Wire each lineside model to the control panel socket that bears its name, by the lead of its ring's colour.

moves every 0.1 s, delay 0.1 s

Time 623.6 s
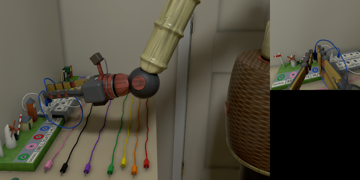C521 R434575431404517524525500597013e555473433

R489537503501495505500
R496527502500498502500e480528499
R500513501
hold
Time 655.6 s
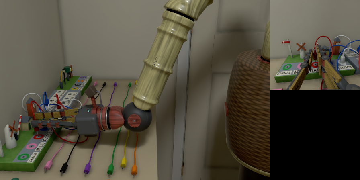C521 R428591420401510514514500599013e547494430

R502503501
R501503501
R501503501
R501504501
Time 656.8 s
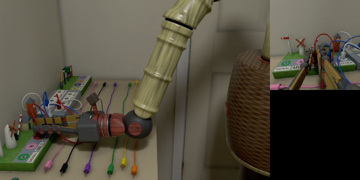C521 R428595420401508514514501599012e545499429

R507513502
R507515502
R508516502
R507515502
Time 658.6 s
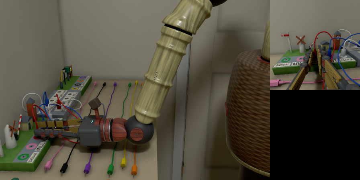C521 R429597420401506514514500599017e545501429

hold
R504497500
R515492498
R527482496499501499500
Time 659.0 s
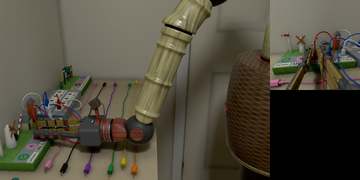C521 R429597420401507514514500599021e545501429

R533466496498505495500
R531454498498510490500
R523456508497515485500
R515469519495519481500
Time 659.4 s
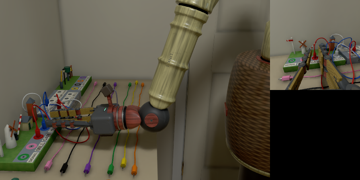C521 R441586418403514520520501598021e554485427

R507483525493522480500
R503490526491522480500
R502495527489522480500
R501497526488522481500
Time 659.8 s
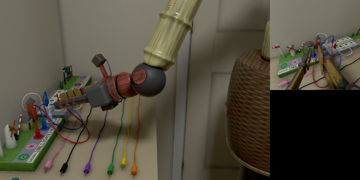C521 R445578427419541542546501589021e556466426

R500500515486522482500
R499503500485522482500
R497503486484522484500
R496502477483521485500
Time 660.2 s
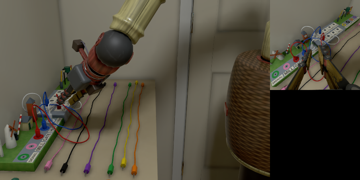C521 R445579433447567552570501571021e548457427

R496501474481521487500
R496499474480521488500
R497500475479521490500
R496500474479521491500
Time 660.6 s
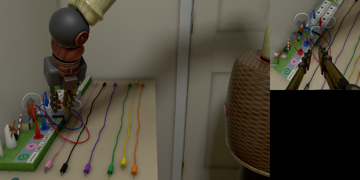C521 R443581423476586544588500547021e538458425

R497501475478521493500
R497501475477521494500
R498503474477521496500
R498506470477521498500
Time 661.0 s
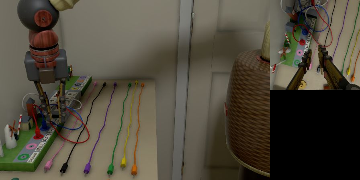C521 R441582412496598521598500520021e531461428

R499516467480518499500
R499526467484514500500
R500531477491508500500
R500528490
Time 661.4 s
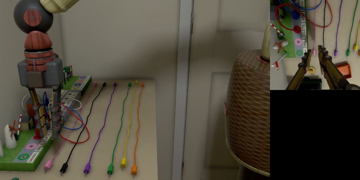C521 R441588399500600495600500495021e528466430

R501517499498501501500
Re491505498
R501497501
hold
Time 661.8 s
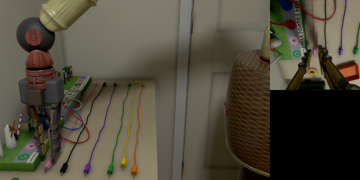C521 R440596397500600491600500492021e526470429

hold
R501500500
R500500500500499500500
R500501500
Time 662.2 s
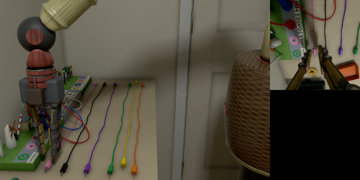C521 R440596397499600491600500492021e526470429

R501502500
R501503501
R501503501
R501503501
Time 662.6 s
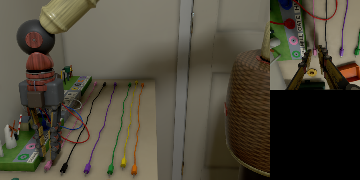C521 R440598396500600491600500492021e525471429

R502504501
R502504501
R502504501
R501503500
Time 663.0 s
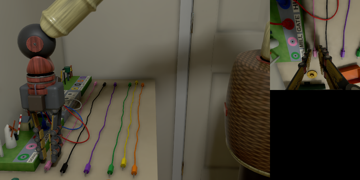C521 R440601397500600491600500492021e524473429

R501503500
R501503501
R502503501
R502504501
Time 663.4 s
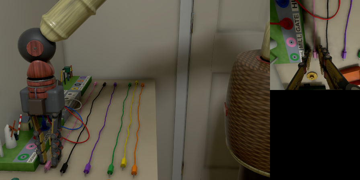C521 R440603396500600491600500492021e524474429

R501504500
R501504501
R501498501
hold
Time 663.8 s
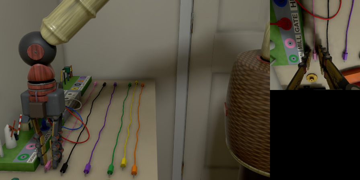C521 R440604396500600491600500492021e523475428

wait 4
R502498501500500500479
hold
R501498500
hold
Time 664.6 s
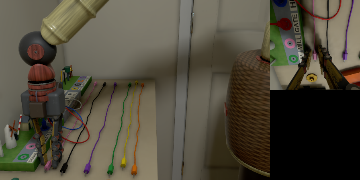C521 R440604397500600491600500492021e524475429

hold
hold
hold
hold
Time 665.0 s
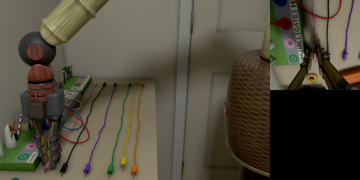C521 R440605396500600491600500492013e523475428

hold
hold
hold
R502489503
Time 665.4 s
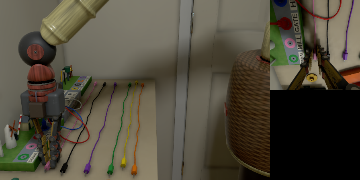C521 R440605396500600491600500492013e523475428

R502476507
R501462517505495500500
R500455529512488500500
R499459533517483500500
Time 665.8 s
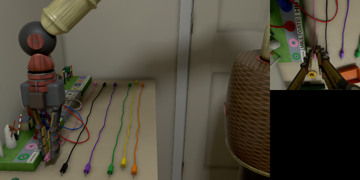C521 R440597399499600493600500495012e525469430

R499469531520480501500
R500480527522479503500
R500485525522478505500
R501486525522478507500
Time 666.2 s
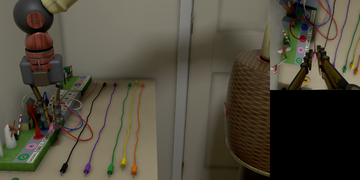C521 R440584412496598518598500521012e529462428

R502486526521478508500
R502486527520478510500
R501486526519478511500
R499484522518478513500
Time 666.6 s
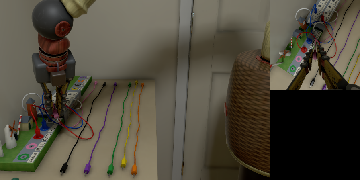C521 R440580422477588541587500550013e536457426

R497481516517478514500
R495481504516478515500
R494485489515478516500
R494491477513478518500
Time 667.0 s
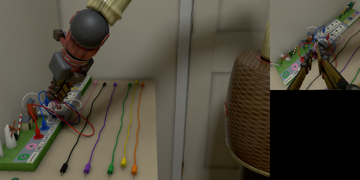C521 R438573429448570548568500574013e545453426

R495494472512478519500
R496496472510478520500
R496498473509477520500
R493501473507477521500
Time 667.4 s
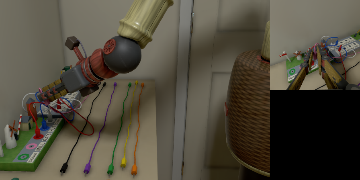C521 R435570419420546539543500590013e552459424

R489506471505477522500
R487521477503480519500
R488539489502484514500
R491545499500490509500
